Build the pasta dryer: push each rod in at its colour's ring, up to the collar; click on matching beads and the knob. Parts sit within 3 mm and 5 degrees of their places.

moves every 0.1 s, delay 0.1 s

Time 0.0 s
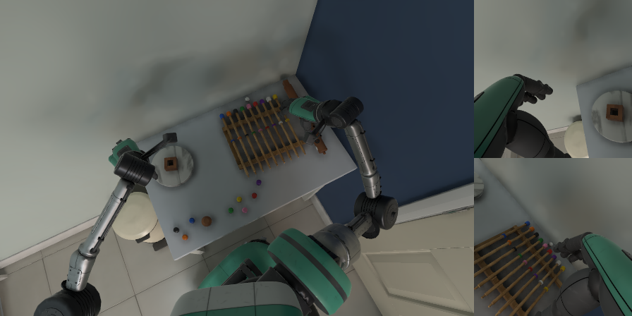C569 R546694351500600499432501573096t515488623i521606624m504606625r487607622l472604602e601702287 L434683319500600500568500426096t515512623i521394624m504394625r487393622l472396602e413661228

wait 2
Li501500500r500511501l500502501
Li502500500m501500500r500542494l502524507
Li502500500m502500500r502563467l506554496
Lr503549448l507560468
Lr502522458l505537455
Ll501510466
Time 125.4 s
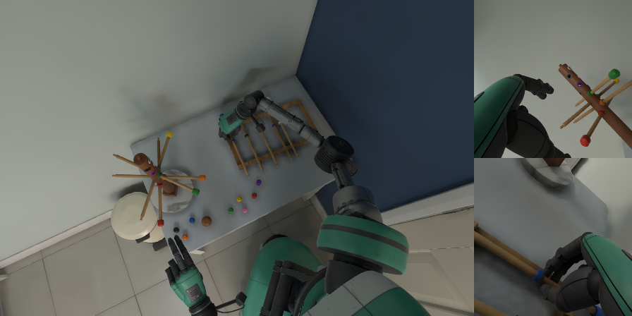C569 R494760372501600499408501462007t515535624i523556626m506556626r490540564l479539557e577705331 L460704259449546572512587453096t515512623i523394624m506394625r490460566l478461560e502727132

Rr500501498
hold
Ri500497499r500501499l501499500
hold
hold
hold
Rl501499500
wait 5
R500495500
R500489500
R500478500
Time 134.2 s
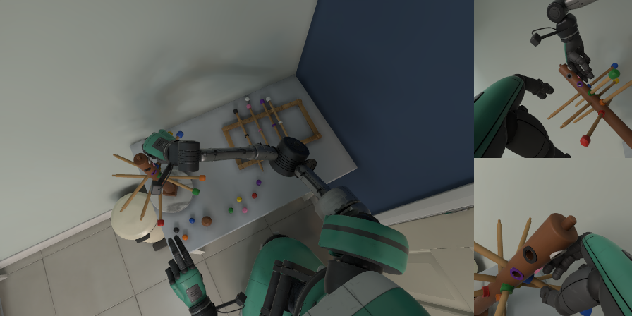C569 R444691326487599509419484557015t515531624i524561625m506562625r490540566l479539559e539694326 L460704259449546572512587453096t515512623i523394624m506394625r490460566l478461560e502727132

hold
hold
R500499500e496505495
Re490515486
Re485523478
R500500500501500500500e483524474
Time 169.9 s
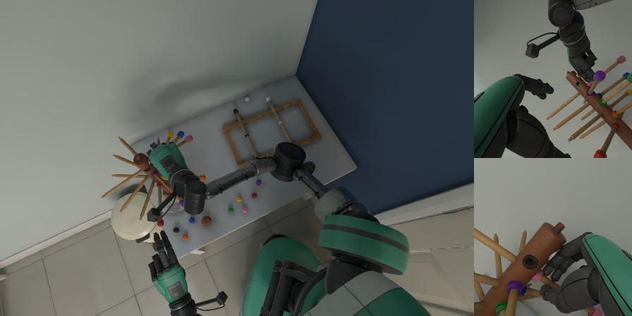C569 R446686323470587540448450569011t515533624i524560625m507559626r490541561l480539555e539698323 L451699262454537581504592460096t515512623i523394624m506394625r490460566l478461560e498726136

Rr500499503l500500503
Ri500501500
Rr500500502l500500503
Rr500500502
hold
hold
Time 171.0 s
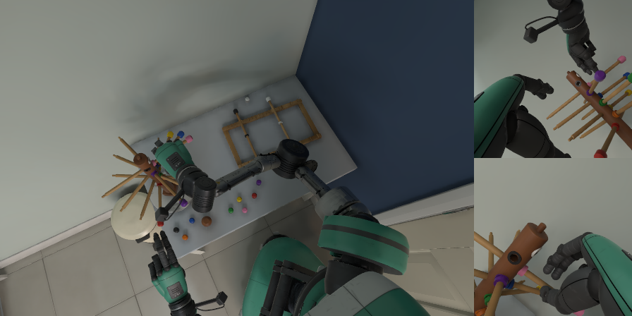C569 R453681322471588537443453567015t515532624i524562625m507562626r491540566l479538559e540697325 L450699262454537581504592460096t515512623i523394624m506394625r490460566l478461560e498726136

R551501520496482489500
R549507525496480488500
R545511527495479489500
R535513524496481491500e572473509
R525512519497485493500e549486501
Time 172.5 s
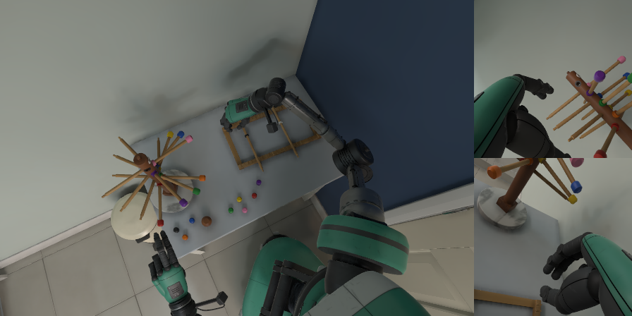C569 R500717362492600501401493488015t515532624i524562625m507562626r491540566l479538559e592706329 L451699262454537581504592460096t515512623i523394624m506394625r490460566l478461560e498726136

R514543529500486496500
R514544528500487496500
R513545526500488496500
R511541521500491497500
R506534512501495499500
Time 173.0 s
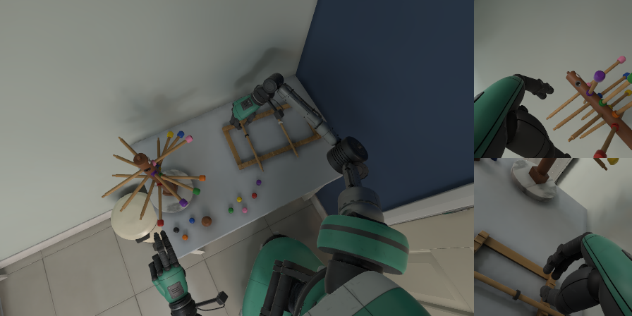C569 R507740376500600498406499465015t515532624i524562625m507562626r491540566l479538559e587705330 L451699263454537581504592460096t515512623i523394624m506394625r490460566l478461560e498726136

R503522504501498499500
R501509500
R500501500
hold
hold
R500512501
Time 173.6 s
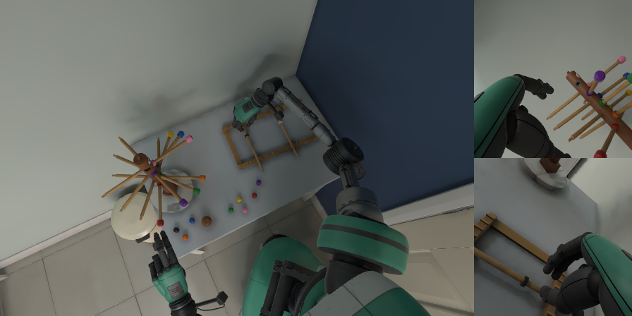C569 R508748378501600499408500462015t515532624i524562625m507562626r491540566l479538559e585706330 L451699262454537581504592460096t515512623i523394624m506394625r490460566l478461560e498726136

R500524501
R500529500
R500525500
R500515500501500501500
hold
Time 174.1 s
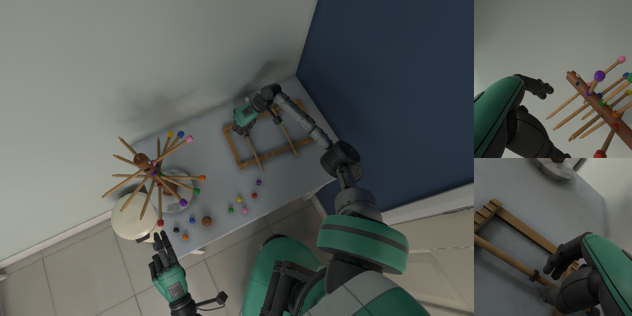C569 R508758378501600499408500462015t515532624i524562625m507562626r491540566l479538559e583710328 L451699263454537581504592460096t515512623i523394624m506394625r490460566l478461560e498726136

hold
hold
Rt500503500i500498500m500497500
Rt500505500i500496500m500494500
Rt500505500i500495500
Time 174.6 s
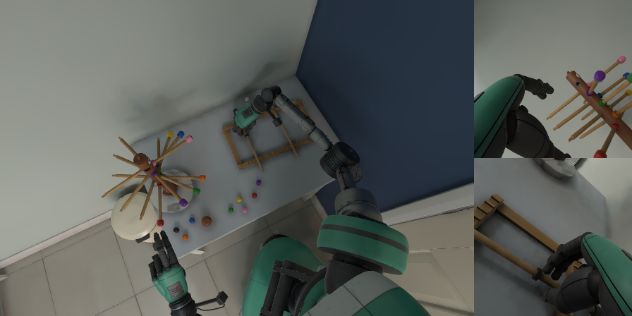C569 R508760378500600499408500462012t515534624i524561625m507560626r491540566l479538559e583710328 L451699263454537581504592460096t515512623i523394624m506394625r490460566l478461560e498726136

Ri500495500
Rt500504498i500500499m499498498l500501499
Rr499500498l500501498
Rt500506498i499498499m500496498r500500497
Rm500496499r500500497l500500498
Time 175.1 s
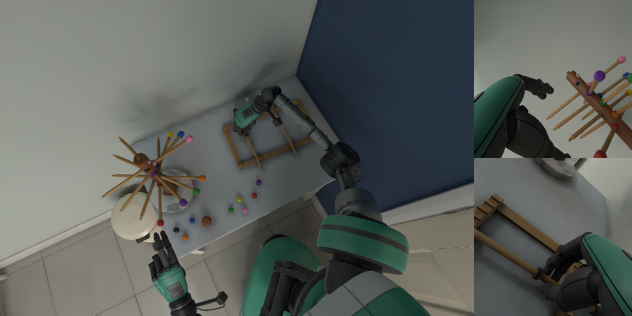C569 R508760378500600499408500462007t515536624i524559625m506558625r490540565l479539558e583710328 L451699263454537581504592460096t515512623i523394624m506394625r490460566l478461560e498726136

Rr500500497l500500498
hold
hold
Ri500498500m500497499r500501499l501499500
hold
hold
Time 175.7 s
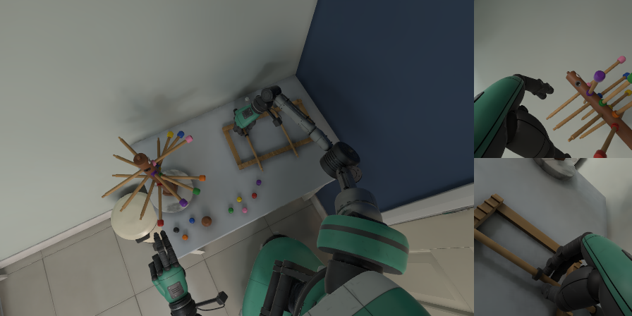C569 R508760378500600499408500462006t515536624i523558625m506557626r490541561l479539556e583710328 L451699263454537581504592460096t515512623i523394624m506394625r490460566l478461560e498726136

Rl501500499
hold
Rm500498499
hold
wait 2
R500495500
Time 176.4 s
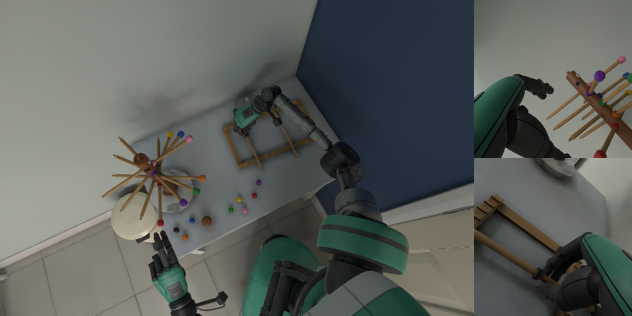C569 R508760378500600499408500462006t515536624i524558626m507558626r490541561l479539555e583710328 L451699263454537581504592460096t515512623i523394624m506394625r490460566l478461560e498726136

R500489500
R500478500
R500471499
R500478499
hold
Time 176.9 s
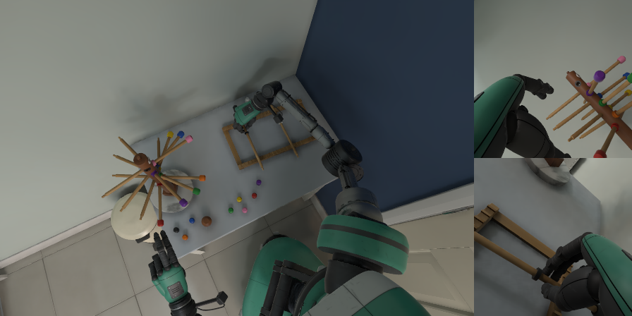C569 R508752378500600500408500462006t515536624i524558626m507558626r490541561l479539555e584708329 L451699263454537581504592460096t515512623i523394624m506394625r490460566l478461560e498726136

hold
hold
hold
R506483501503503503500
R510465501506506507500
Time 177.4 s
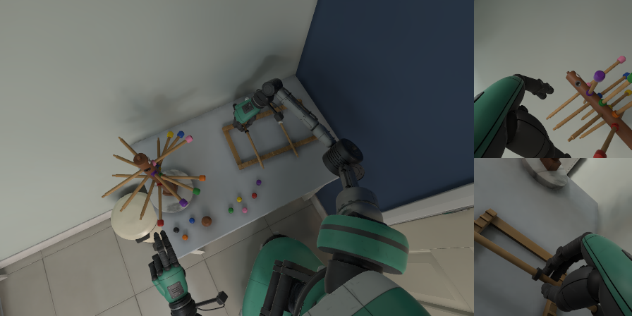C569 R508750378500600499408500462006t515536624i524558626m507558626r490541561l479539555e584707329 L451699263454537581504592460096t515512623i523394624m506394625r490460566l478461560e498726136

R506457494507507509500
R499459484507506508500
R492463476506505506500
R489468474505504505500
R493481483502503504500
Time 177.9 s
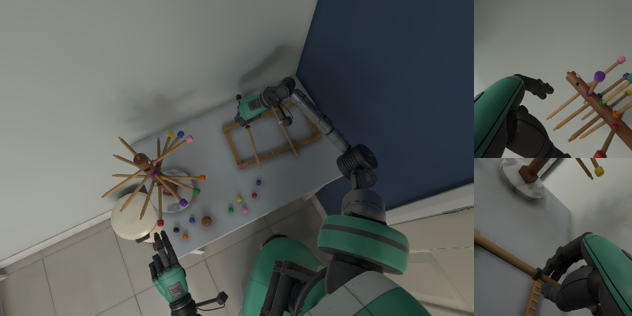C569 R509730373488598512405492471006t515536624i524558626m507558626r490541561l479539555e596709325 L451699262454537581503592460096t515512623i523394624m506394625r490460566l478461560e498726136

hold
R500500500
hold
hold
hold
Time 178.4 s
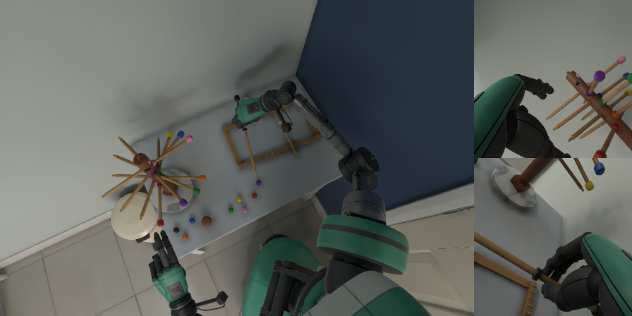C569 R507726369485598515404489474006t515536624i524558626m507558626r490541561l479539555e598711324 L451699263454537581504592460096t515512623i523394624m506394625r490460566l478461560e498726136

R500497499 L500497500
R500490500e498493499 L501489500e504493502
R500481500e497486498 L501480500e507484503
R501473500e497479498 L501473499501500501500e507477503
R502472499501500500500e497478499 L502473499e504476502
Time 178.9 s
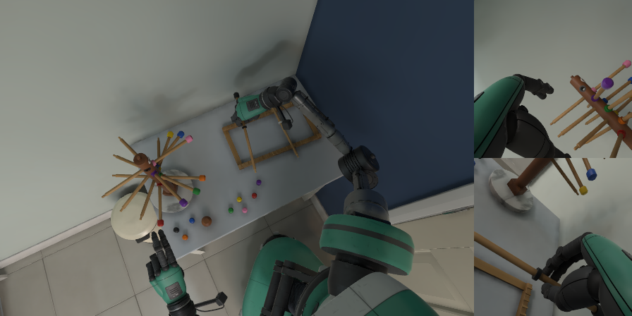C569 R507720369485598514404489474006t515536624i524558626m507558626r490541561l479539555e597708324 L451693263454536581503592461096t515512623i523394624m506394625r490460566l478461560e498723137

R500475499e498479499 L501475500e504477502
R499479500e498479499 L499479500e504478502
R499481500e499479499 L499481500e505479502
R500483500e499480498 L499483500e505480502
R500489500e499483497 L500489500499500499500e508482502
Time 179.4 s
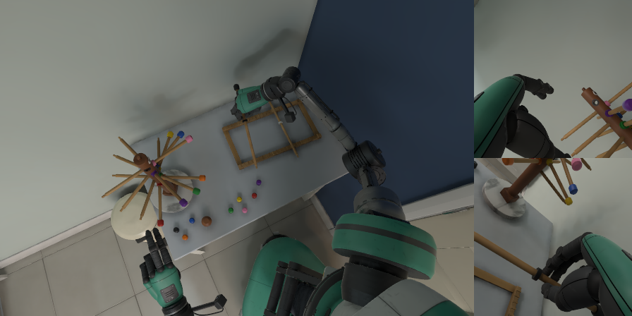C569 R507707369485598515404489474006t515536624i524558626m507558626r490541561l479539555e596697323 L451681263454536581503592461096t515512623i523394624m506394625r490460566l478461560e501711138

Re498492497 L499497500e506491502
Le502498501
hold
R500498500500500500500
R500498500
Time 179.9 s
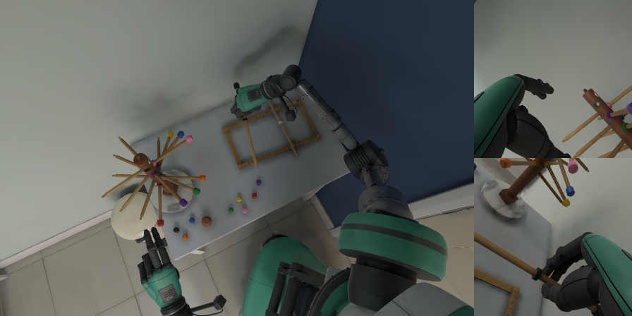C569 R507706369485598515404489474006t515536624i524558626m507558626r490541561l479539555e595693322 L450680263454537581504592460096t515512623i523394624m506394625r490460566l478461560e503706138

R498497502502501500500 L496497500500502502500
R490495508507504501500 L477494502499510508500
R483494513512507502500 L459490504496516512500e444440493
R480493514515508503500 L451486508492518511500e444432505
R481490514515508504500 L456486515489517509500
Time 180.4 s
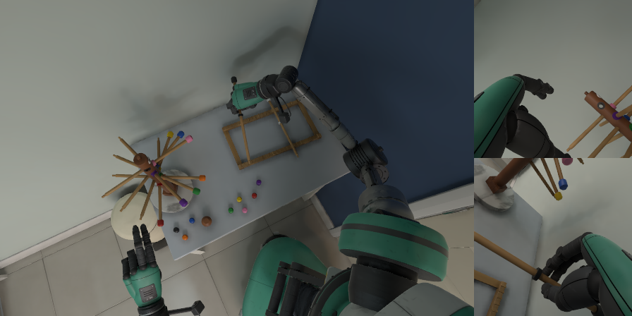C569 R502704374485595528403490479006t515536624i524558626m507558626r490541561l479539555e594692323 L440677265463535586486590458096t515512623i523394624m506394625r490460566l478461560e490694136

R483486514515507505500 L462484521488516509500
R483483514516506506500 L466483523488515510500
R483479512517505507500 L476487517491510507500
R482476510518504508500 L489493507495504503500
R482473506518502509500
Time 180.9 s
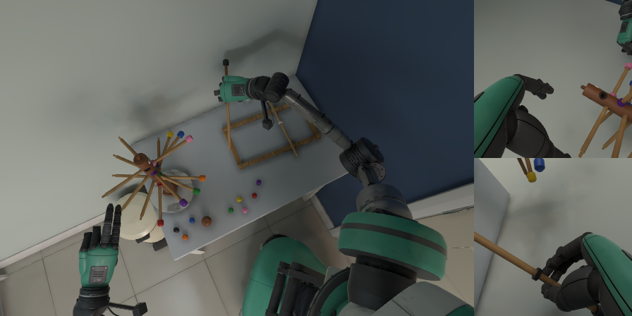C569 R492695382481581555402485488006t515536624i524558626m507558626r490541561l479539555e592692323 L424671275478546586462577449096t515512623i523394624m506394625r490460566l478461560e473667153

R484471504518501509500
R485469501517500509500
R485468500517499510500
R486467497517498510500
R487467494516497510500
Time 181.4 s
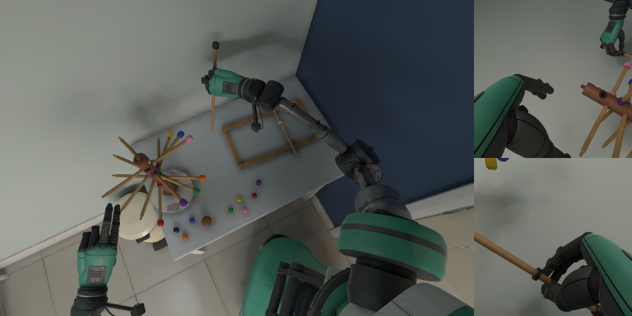C569 R483679384470555578405474482006t515536624i524558626m507558626r490541561l479539555e589694322 L424670274478547586462577448096t515512623i523394624m506394625r490460566l478461560e472666154

R487465489516496510500
R488465487516495510500
R489465484516494509500
R489466481516493509500
R490467478516492509500
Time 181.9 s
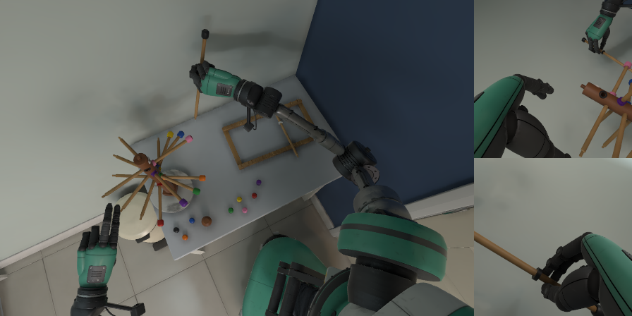C569 R476659378456525586413466465006t515536624i524558626m507558626r490541561l479539555e588695322 L424670274478547586462577448096t515512623i523394624m506394625r490460566l478461560e472666154

R491469476515491509500
R492469473515491508500
R493470470514490508500
R494472468514489508500
R494475466515489507500
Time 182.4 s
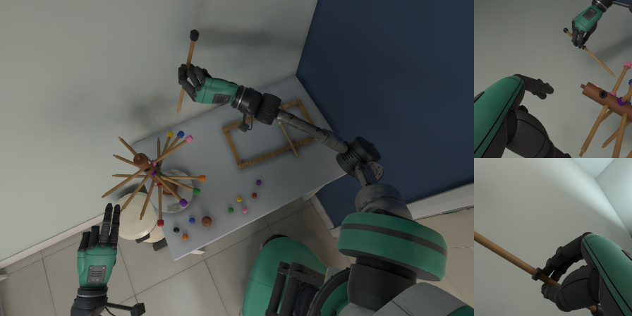C569 R471642364440494580426466442006t515536624i524558626m507558626r490541561l479539555e590692324 L424670274478547586462577448096t515512623i523394624m506394625r490460566l478461560e472666154

R495477464515489506500
R496479463514489506500
R497482461514488506500
R498484460514488505500
R499487459515487504500
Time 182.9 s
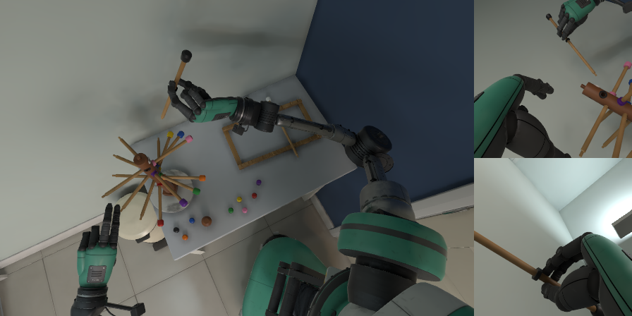C569 R468630344428467561443477421006t515536624i524558626m507558626r490541561l479539555e594683328 L424670274478547586462577448096t515512623i523394624m506394625r490460566l478461560e472666154

R500489459515487504500
R500492458514488503500
R500495457514488502500e502473508
R501497457515487502500e502470508
R503499458515487502500e501470507
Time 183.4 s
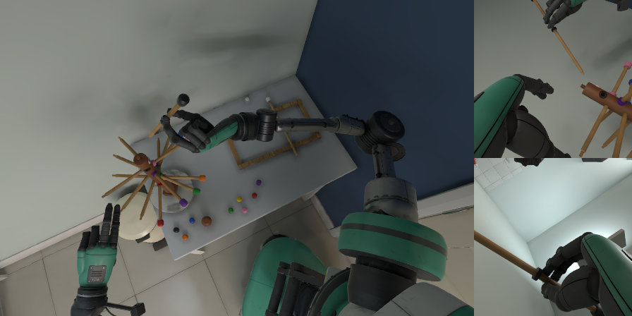C569 R467625320420451533463498407006t515536624i524558626m507558626r490541561l479539555e597670333 L424670274478547586462577448096t515512623i523394624m506394625r490460566l478461560e472666154

R503503458515488501500e500472506
R503506459516489501500e495478504
R503508461516489500500
R504511461516489500500
R504514463516489499500
